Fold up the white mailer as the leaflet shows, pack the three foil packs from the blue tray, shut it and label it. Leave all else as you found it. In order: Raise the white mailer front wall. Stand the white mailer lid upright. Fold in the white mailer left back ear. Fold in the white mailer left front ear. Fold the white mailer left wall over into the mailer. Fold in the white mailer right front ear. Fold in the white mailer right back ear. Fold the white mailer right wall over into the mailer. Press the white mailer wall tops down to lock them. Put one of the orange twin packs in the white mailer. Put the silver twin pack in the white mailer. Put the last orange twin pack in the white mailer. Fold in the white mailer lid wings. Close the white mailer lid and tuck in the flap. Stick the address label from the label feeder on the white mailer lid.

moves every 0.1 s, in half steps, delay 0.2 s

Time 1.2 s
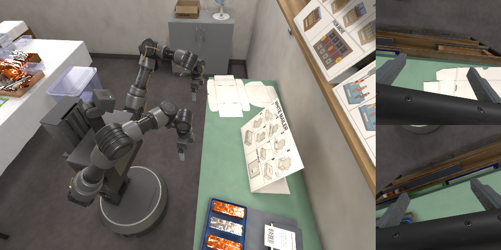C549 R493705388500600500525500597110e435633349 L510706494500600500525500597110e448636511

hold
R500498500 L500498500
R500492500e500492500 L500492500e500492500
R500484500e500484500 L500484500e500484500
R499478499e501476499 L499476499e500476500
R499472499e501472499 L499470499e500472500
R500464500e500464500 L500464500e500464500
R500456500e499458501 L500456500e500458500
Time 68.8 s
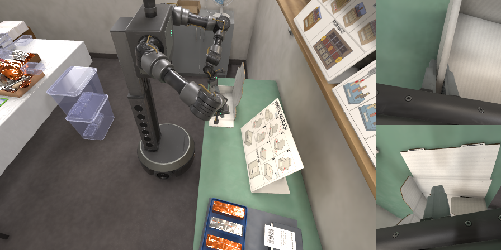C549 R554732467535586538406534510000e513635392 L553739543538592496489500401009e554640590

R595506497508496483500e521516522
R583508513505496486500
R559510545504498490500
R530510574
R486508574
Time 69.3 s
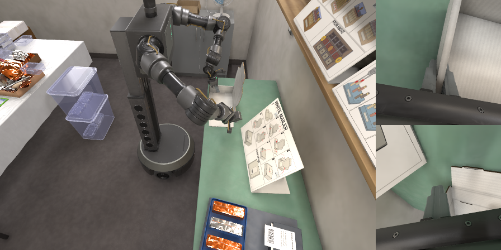C549 R575733460547576545413548509000e512639392 L553739543538592496489500401009e554640590

R453504557497502497500e508512512
R436500544494504495500
R441496547490506493500
R459496560485510492500
R475496569481512491500
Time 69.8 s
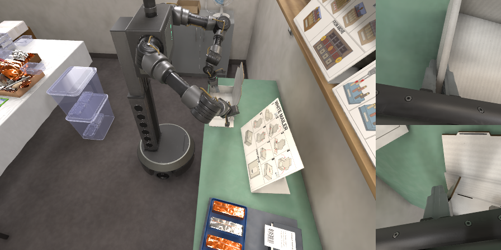C549 R571734474550575543415552509000e516644397 L553739543538592496489500401009e554640590

R493498573477516490500e561520588
R512500570476516491500
R530500568483512492500
R538500562490506496500
R530502538
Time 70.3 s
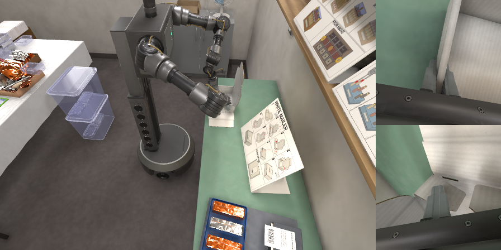C549 R566733490560576524420560509000e527649413 L553739543538592496489500401009e554640590

R510498509
R479496467506498505500
R456492438510494509500e465476417
R462494447e470478432
R482496475
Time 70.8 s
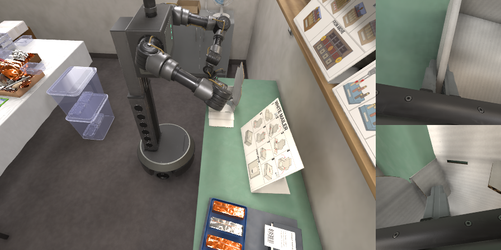C549 R570733497561577521421560509000e531650421 L553739543538592495489500401009e554640590

hold
L500508503
hold
hold
hold
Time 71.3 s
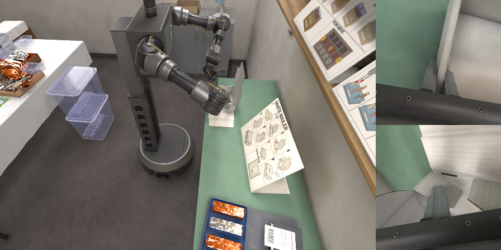C549 R565732490558578525419558509000e527647412 L553739542538592495489500401009e554640590

hold
hold
R481478467491474498500
R463454434481450494500
R452446416477436490500
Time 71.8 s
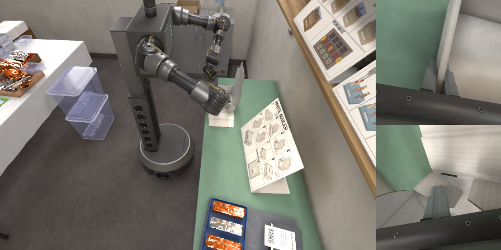C549 R564732490558578525419558509000e527647412 L553739542538592495489500401009e554640590

R452458422475434488500
R455468424470434486500
R461476430465436485500e430468431
R463482434464438483500
R464486435464438483500
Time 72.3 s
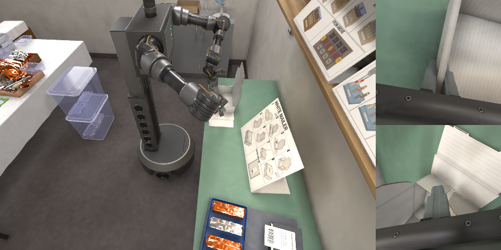C549 R554721472549579535432561458000e512633391 L553739542538592496489500401009e554640590

R469490442464438483500 L500508503493500502500
R475498450464440483500e453492468 L500508503486500503500
R483520460470448486500 L499508504480500504500
R487550467474460490500 L500508506479500505500
R493582472478470494500 L499508504479500505500
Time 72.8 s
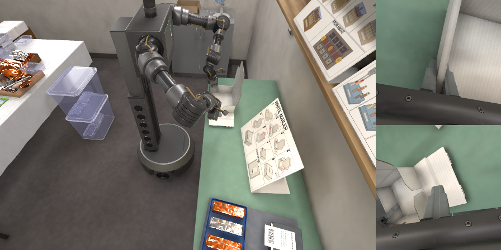C549 R545718456543584534476547415000e498628380 L553739543537592491488495401009e554640594

R495598479483476495500 L500506503480500504500
R498572490491486498500 L500506503
hold
R501502499500500500500
hold
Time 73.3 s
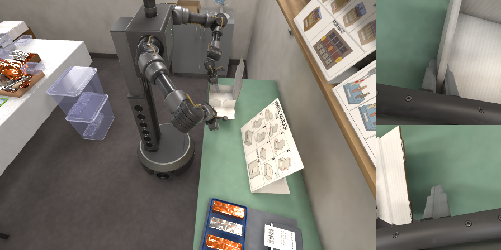C549 R543735450539587530502532405000e496638380 L553739543535590476488479403009e552643611

hold
R502504518511496499500
R506508535524490497500e496516502
R506510541530488497500e494518500
R507506536531488496500
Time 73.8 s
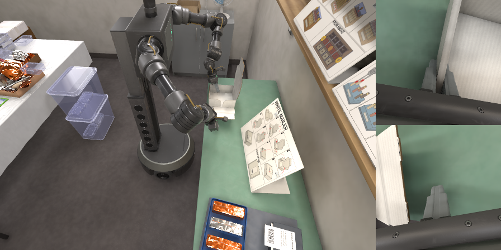C549 R543736451539586533503534406000e496638381 L553739543535590476488479403009e552643611

R504504534531488496500
R503500530530488497500
R501492520520492499500 L499508501511500499500
R502484510508496500500 L500508500523500499500
R502478504 L499508499531500499500
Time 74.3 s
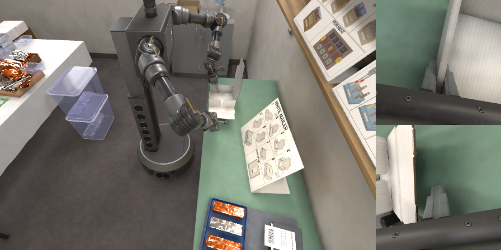C549 R544737460536573558514557419000e494643381 L553739543535590477488479403009e552643611

R502474504500500500514 L499508499528500499500
R504460517 L500508500520500499500
R506444532500500500519
R508440548
R510448555500500500523e532478513
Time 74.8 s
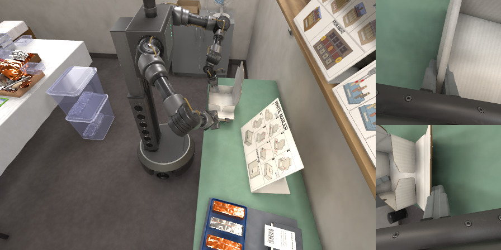C549 R544731462535571561515560421000e494641380 L553739543538592495489499401009e554641592

R511462556
R511476559500500500515
R513490566
R511500575
R501508576497500500500
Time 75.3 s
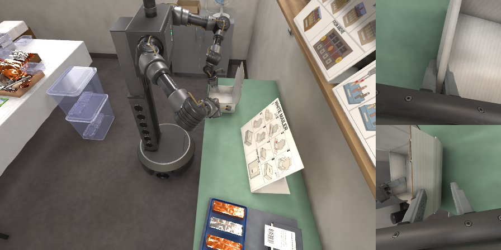C549 R546720473536571561515560421044e501637383 L553739543538592495488499401009e554640591

R489516571494502500500
R485524552490504502500e546518547
R487528535486504503500
R497524519478506504500
R499520510472510504500
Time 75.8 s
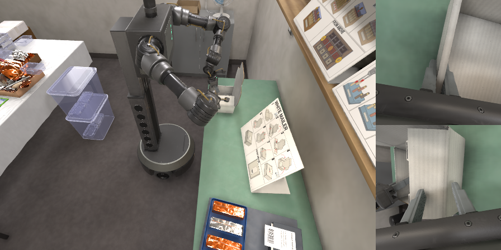C549 R547722491537573557514557419048e513643394 L553739543538593495487500401009e554640591

R500516506469512504500
R503514506469512504503
R504514504468512503503
R506514503468512503500
R506516500468512503500
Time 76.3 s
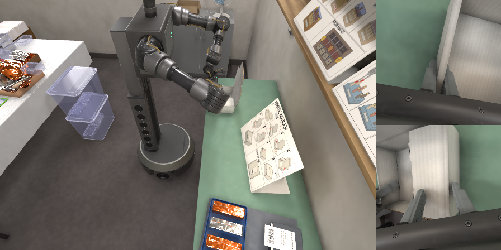C549 R546726495538585537505538408048e528639410 L553739543538593495487500401009e554640591

R507520498468512503496
R508526497468512503500e543482625
R508530494469512504494
R508536494476510503500
R506542497482508502496
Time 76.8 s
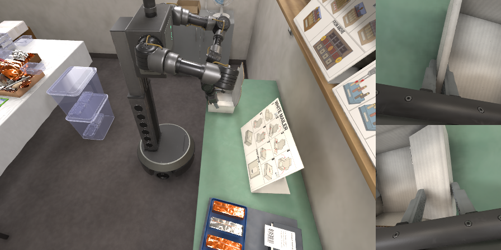C549 R546730495538592511495514401047e542633439 L553739543538593495488500401009e554640591

R503544494
R501540496
R501530496499500501500
R501516496499500501487
R500506492
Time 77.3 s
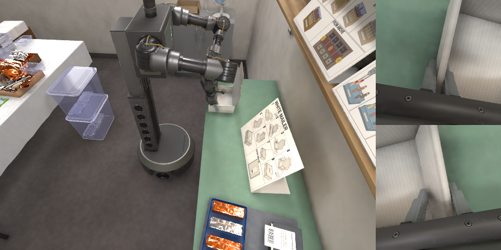C549 R547738494538593496489500401040e543637452 L553739543538593496488500401009e554640591

R500506494501500501490
R499506489501500501490
R499506486500500500490e493512480
R499506486496500502490e497512489
R501508490496500502490e497508500
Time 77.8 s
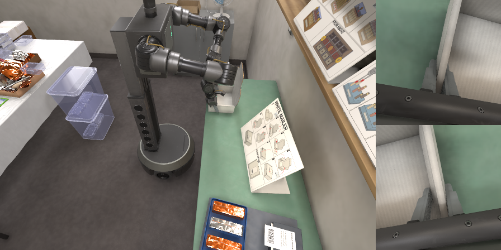C549 R547739493538593497489501401025e543638449 L553739543538593496488500401009e554640591

R501508493496500502491e499504507
R501508496496500502493
R500508500496498502495
R501508501499498501495
hold
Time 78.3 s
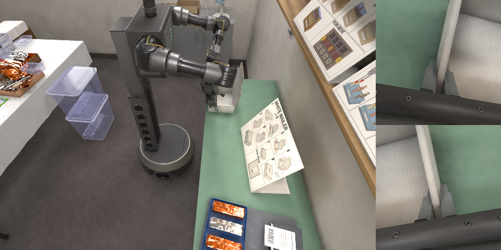C549 R547739491538593496488501401009e542639447 L553739543538593496488500401009e554640591

hold
R501516501501498501507
R501522501
R501524501
R500522500501500501507
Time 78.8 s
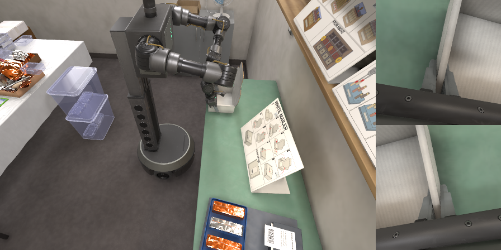C549 R547739491538593496489500401009e542639448 L553739543538593496488500401009e554640591

hold
hold
hold
hold
hold
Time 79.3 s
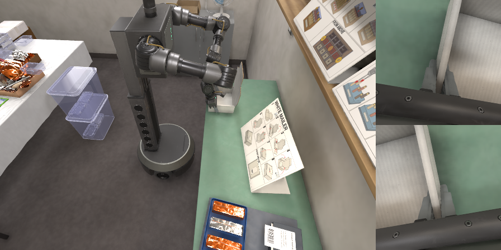C549 R547741491538593496488500401009e542640447 L553739543538593496488500401009e554640591

R501486501 L500480497
R501456501 L500454497
R503432500 L503430497
R499426501500498500500 L499426499e510436495
R497426500 L497426497
R500430500 L500434497
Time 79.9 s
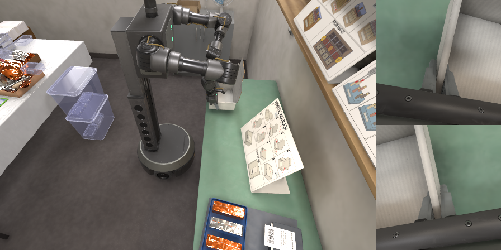C549 R547732491537593496488500401009e543635448 L554730543537593496489501401009e555635590

R501456501 L501458499
R501482501 L501482499
hold
hold
hold
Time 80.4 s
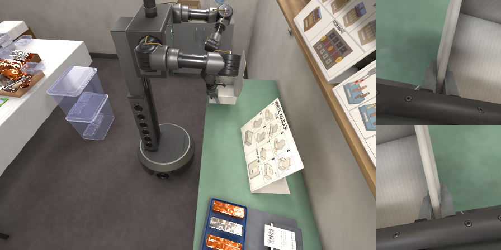C549 R547721491537593496489500401009e544624448 L553719543537593496489500401009e556624589

B500500498
B499500493
B499500486
B498500478
R500498497500500500500 L500498494 B497500470
B496500463
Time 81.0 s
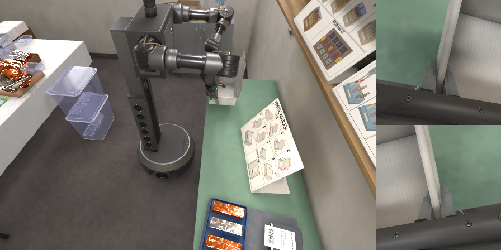C549 R546721488537593495486500401009e543624446 L553719540537593495486500401009e557624587

L500498494 B496500456
R499500499 B495500450
B494500444
B494500437
L498498496 B493500432
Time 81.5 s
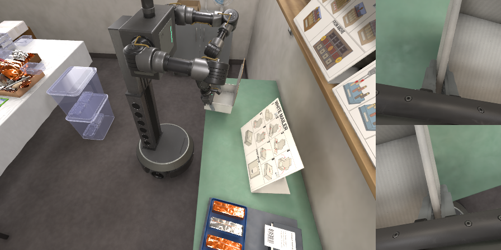C549 R536721472536593489471500404009e528624433 L552719523536593489471500404009e562624570

B493500428
B492501424
B492501420
B492501418
R497498500 B492501416
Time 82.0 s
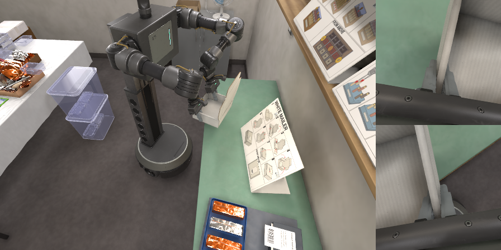C549 R515721450532593480447500415009e498624414 L543720494532593481447500415009e565624538

B491501415
B491501413
B491501413
L499498499 B492501414
B492501415
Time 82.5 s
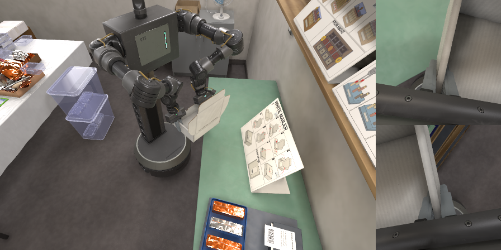C549 R486721433525593472426500433009e456624402 L525719467525593472425500433009e558624500

B492501418
B492501419
B492501423
R501498501 B493501429
B493501433
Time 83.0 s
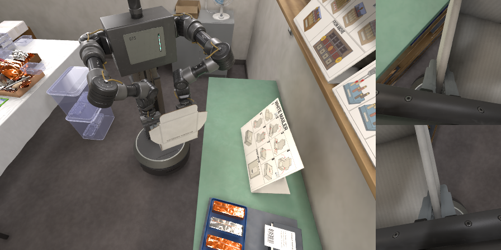C549 R447721423514593466408500462009e412624404 L496719443514593466408500462009e540624466

B494501437
B494501443
B495500449
L500498500 B496500455
B497500462
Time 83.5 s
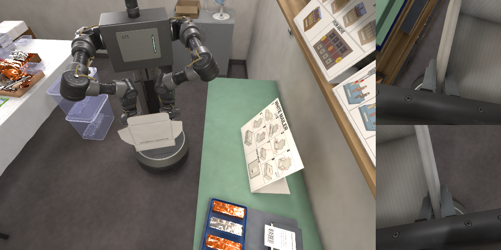C549 R419721425506593463401500484009e380624415 L471719433506593463401500484009e518624444

B497500469
R503500500 B498500477
L500500500 B499500484
R504500501 L501500501 B499500491
B502500497
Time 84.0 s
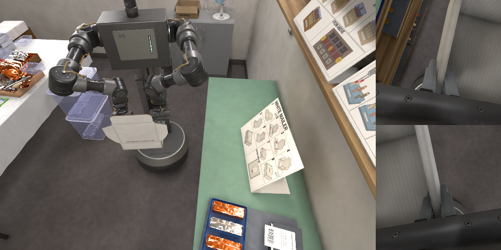C549 R406721428502593463400500495009e364624424 L458719430502593463400500496009e505624435

R503498500 B510500499
B520500498
B529500495
B538500493
B547500492
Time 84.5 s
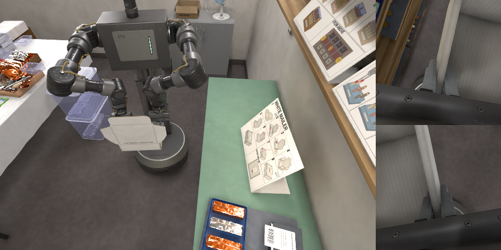C549 R405720424501593462400500496009e363624421 L458719425501593462400500497009e504624430

B554500491
B560499490
L498500496 B565499490
B569499491
B571500491
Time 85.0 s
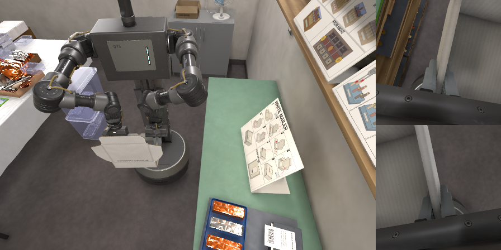C549 R403720397500593462400500500009e361624397 L456719397500593463400500500009e502624402

B572499490
B571499490
B569499490
B563500492
B558500492
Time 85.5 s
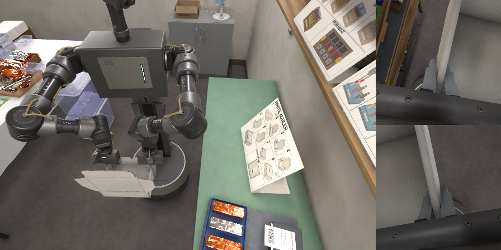C549 R400721360499593463400500503009e357624363 L452719358499593463400500504009e499624362

B553500493
B546500493
B537500494
B528500495
B518500497
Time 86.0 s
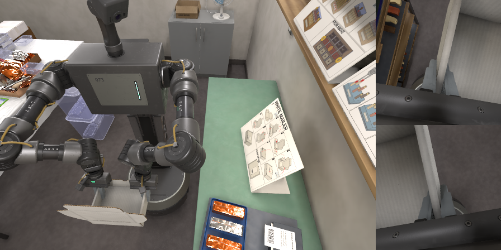C549 R396721333498593463400500506009e354624335 L449720329498593463400500506009e495624331

hold
B501500504
B499500511
B500500519
B499500526
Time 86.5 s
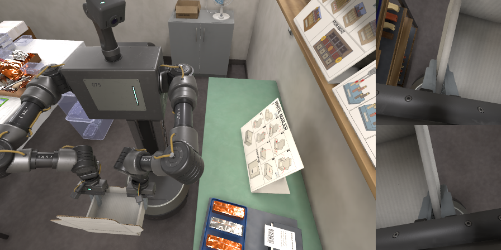C549 R395721327498593463400500506009e352624327 L448719323498593463400500507009e494624322

B499500533
R503500500 L500500500 B499500539
L500498503 B499500545
R504498501 B499500551
R503498500 L500498500 B499500557
